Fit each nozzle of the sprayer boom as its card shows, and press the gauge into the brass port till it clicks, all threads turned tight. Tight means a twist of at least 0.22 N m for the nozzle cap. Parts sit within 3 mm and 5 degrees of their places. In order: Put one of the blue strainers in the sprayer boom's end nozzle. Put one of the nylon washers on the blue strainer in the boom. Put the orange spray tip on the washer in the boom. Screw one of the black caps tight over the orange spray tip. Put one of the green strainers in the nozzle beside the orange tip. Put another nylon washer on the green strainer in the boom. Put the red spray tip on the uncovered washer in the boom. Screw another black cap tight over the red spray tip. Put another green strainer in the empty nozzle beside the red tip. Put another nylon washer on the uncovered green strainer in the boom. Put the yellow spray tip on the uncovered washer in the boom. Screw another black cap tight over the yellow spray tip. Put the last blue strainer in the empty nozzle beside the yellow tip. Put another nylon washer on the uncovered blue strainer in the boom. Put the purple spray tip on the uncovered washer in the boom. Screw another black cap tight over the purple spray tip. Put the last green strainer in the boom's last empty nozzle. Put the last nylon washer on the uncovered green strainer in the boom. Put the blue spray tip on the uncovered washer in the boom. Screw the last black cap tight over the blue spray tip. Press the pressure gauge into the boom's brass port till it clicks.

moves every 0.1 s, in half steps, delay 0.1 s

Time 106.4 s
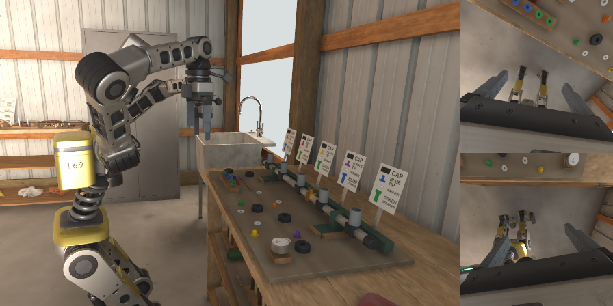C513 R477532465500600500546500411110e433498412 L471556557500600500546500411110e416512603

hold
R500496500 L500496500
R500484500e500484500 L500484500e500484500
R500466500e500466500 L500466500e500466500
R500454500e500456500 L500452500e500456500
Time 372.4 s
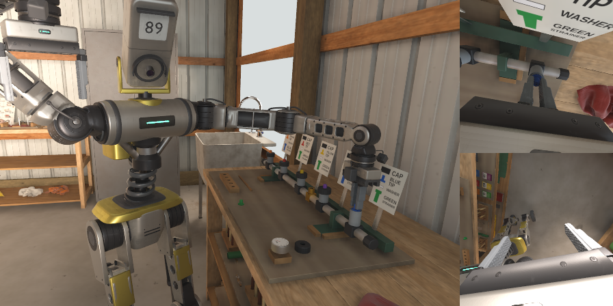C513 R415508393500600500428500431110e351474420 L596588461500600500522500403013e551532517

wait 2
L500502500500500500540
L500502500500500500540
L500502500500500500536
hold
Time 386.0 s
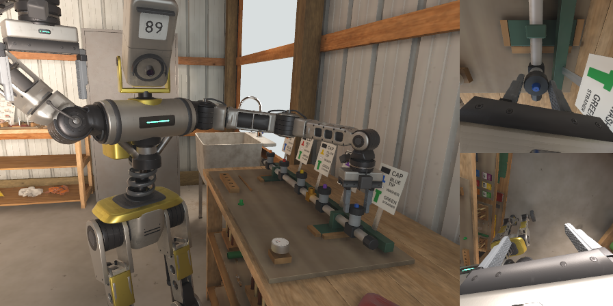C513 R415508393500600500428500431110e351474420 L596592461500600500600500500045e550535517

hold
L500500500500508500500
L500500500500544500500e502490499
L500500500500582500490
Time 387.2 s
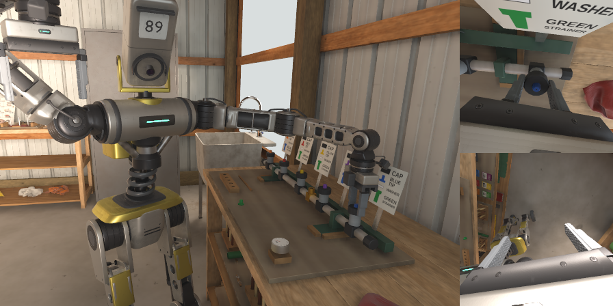C513 R415508393500600500428500431110e351474420 L596592461500600500492500400045e550534517

L498500501500604500500
L498500501500604500500
L498500501500606500500e501492502
L498498501500606500500
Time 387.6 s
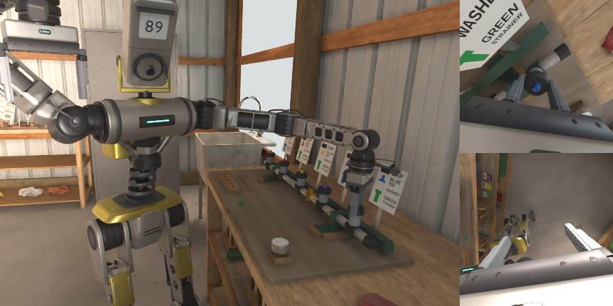C513 R415508393500600500428500431110e351474420 L596592461500600500425500434045e550533517

L498498501500604500500
L498498501500604500500
L498498501500604500500
L498498501500604500500
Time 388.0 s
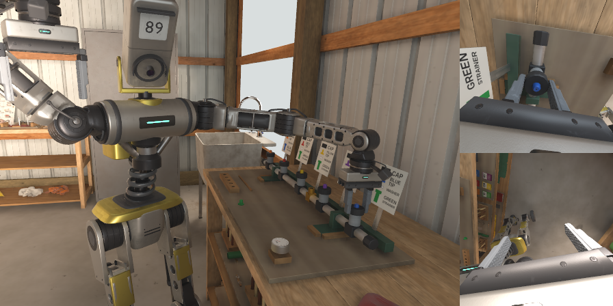C513 R415508393500600500428500431110e351474420 L596592461500600500400500506045e550534517

L498498501500604500500e502492499
L500498503500604500500
L501498502500604500500
L501498502500604500500
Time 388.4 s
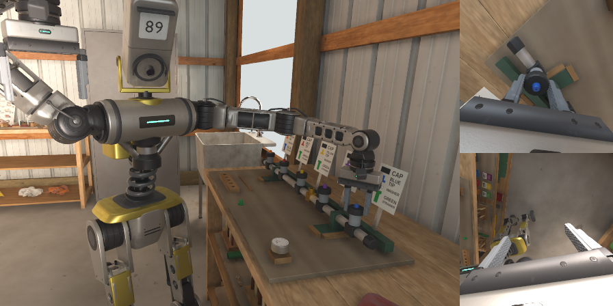C513 R415508393500600500428500431110e351474420 L596592461500600500432500574045e550533517

L501498502500604500500
L501498502500604500500
L500498500500604500500
L500498500500604500500e500492500
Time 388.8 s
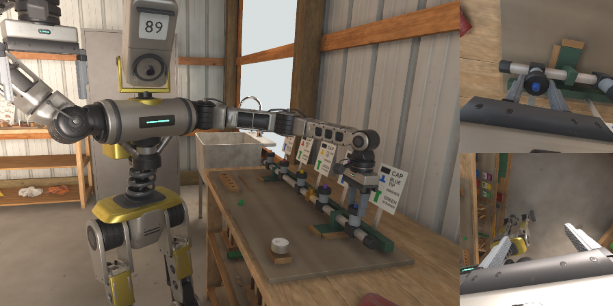C513 R415508393500600500428500431110e351474420 L596592461500600500503500600045e550534517

L500498500500604500500
L500498500500598500500
L500498500500562500500
hold
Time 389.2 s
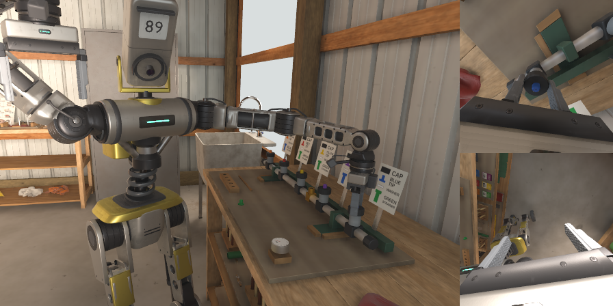C513 R415508393500600500428500431110e351474420 L596592461500600500562500578045e550533517

L500496500500504500500
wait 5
L500494500
hold
hold
L500492500500456500512
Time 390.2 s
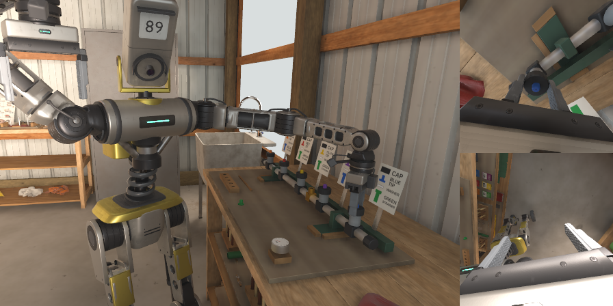C513 R415508393500600500428500431110e351474420 L596592461500600500564500577045e550533517

L500492500500414500500
L498498501500398500500e502498499
L500504500500396500500
L500502500500396500500
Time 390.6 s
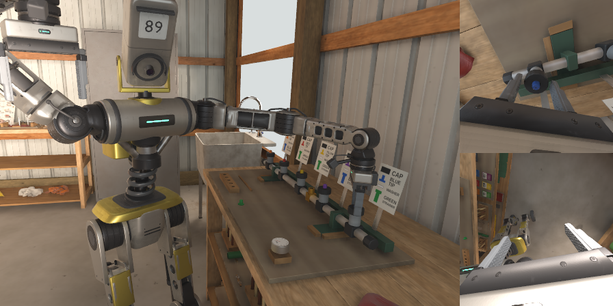C513 R415508393500600500428500431110e351474420 L596591461500600500509500600057e550533517

L498502501501396502500
L500502500501396502500e499494498
L500502500500396500500
L500498500500396500500
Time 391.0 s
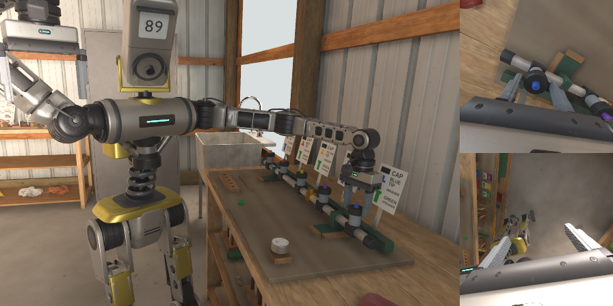C513 R415508393500600500428500431110e351474420 L596591461500600500437500578057e550533517

L500500500500396500500
L500500500500396500500
L500500500500396500500
L500500500500396500500e500498500
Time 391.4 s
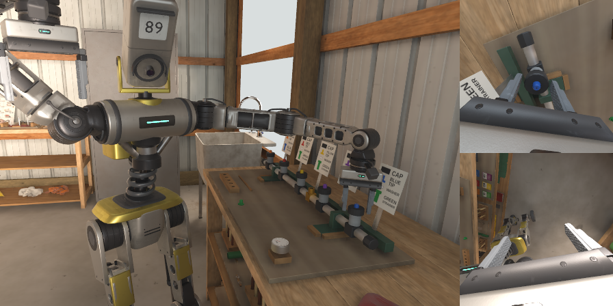C513 R415508393500600500428500431110e351474420 L596591461500600500401500512057e550534517

L500500500500396500500
L500500500500396500500
L500500500500396500500
L500500500500396500500e502494499
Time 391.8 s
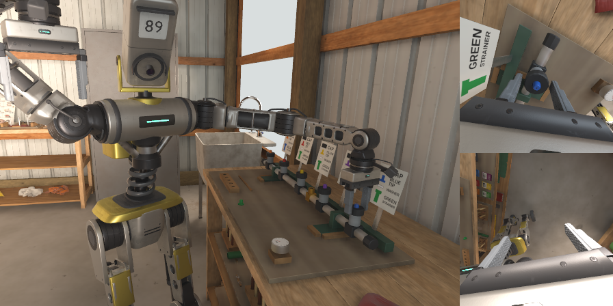C513 R415508393500600500428500431110e351474420 L596591461500600500420500439057e550534517

L500500500500396500500
L500498500500396500500
L500500500500396500500
L500502500500396500500
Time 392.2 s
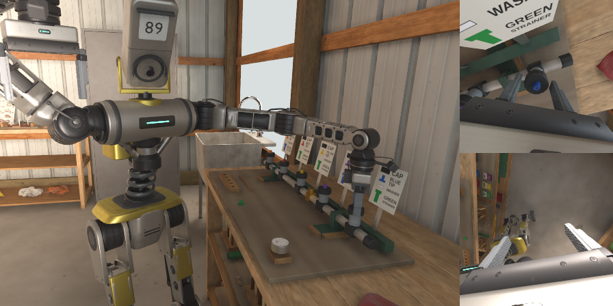C513 R415508393500600500428500431110e351474420 L596591461500600500485500401057e550533517

L500500500498396501500
L500500500500396500500e498498501
L500500500500396500500
L500500500500396500500
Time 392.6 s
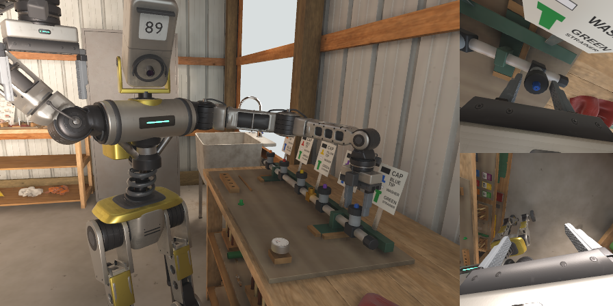C513 R415508393500600500428500431110e351474420 L596591461500600500558500419057e550534517

L500500500500396500500
L500500500500396500500e500496503
L500500500500404500500
L500500500500438500500
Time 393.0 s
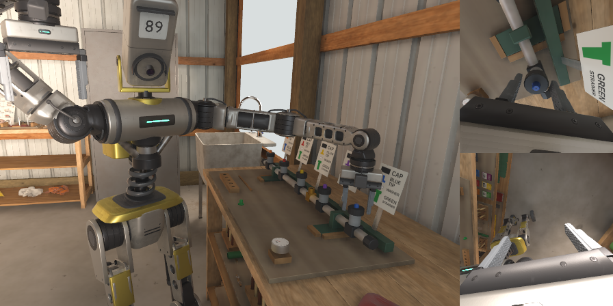C513 R415508393500600500428500431110e351474420 L596591461500600500598500482057e550534517

hold
hold
hold
hold
hold
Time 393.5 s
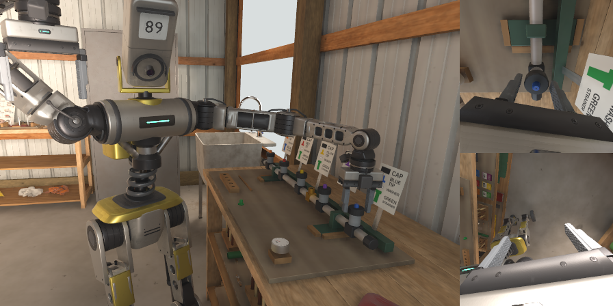C513 R415508393500600500428500431110e351474420 L596591461500600500600500500057e550534517

L500502500
hold
L500502500
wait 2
L500500500500500500481
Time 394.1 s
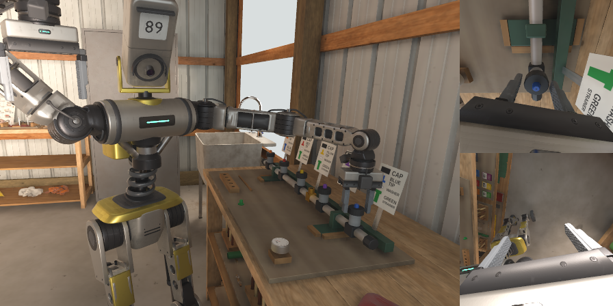C513 R415508393500600500428500431110e351474420 L596592461500600500600500500057e550534517

hold
hold
hold
L500500500500506500500
L500500500500542500490
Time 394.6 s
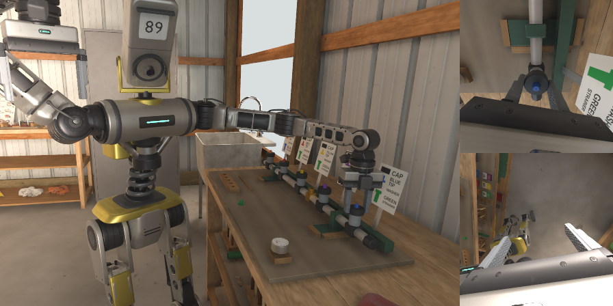C513 R415508393500600500428500431110e351474420 L596592461500600500600500499045e550534517

L500500500500582500500
L500500500500600500500
L500500500500604500500e498496504
L500500500500604500500
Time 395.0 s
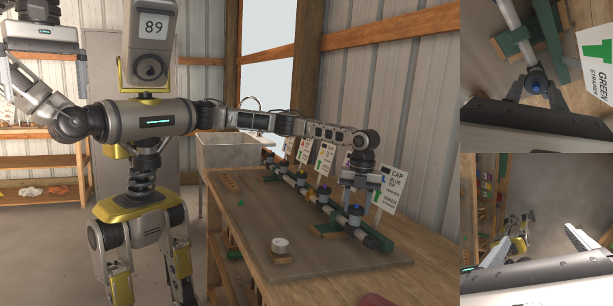C513 R415508393500600500428500431110e351474420 L596592461500600500583500444045e550534517

L500500500500604500500
L500500500500604500500
L500500500500604500500e500496503
L500500500500604500500
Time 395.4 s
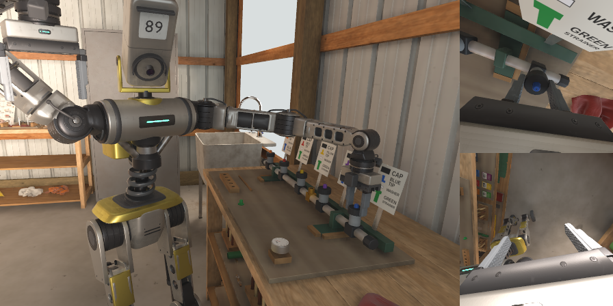C513 R415508393500600500428500431110e351474420 L596592461500600500521500402045e550534517

L500500500500604500500
L500500500500604500500
L500500500500604500500
L500498500500604500500e502492499
